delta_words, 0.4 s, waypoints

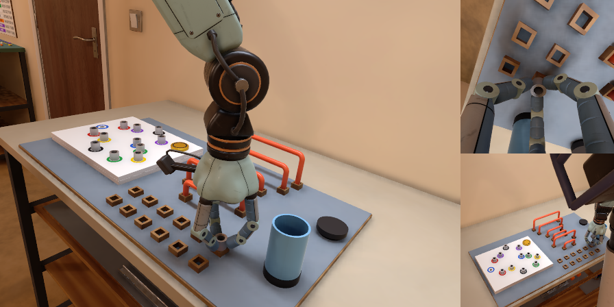R 15 323 399, 1 100 0, 65 -1 76, 16, tips 0 -15 145, 15 8 146, -14 8 145. Base. Camera 362, 4 40 91, 100 -9 0

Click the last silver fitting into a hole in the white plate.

R up 8 close 15t500503499i493496497m507497497 B500500500
